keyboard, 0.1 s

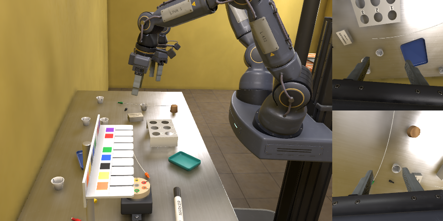R -29 417 1384, -10 99 -7, 44 -2 -90, 62. L -81 355 1033, -19 98 2, -7 1 -100, 75. Base. Camera 564, 2 39 92, 100 -5 0

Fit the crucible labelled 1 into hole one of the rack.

R> a9 f15 s11 q2 j1 L> a15 f10 w13 e1 j1 x5
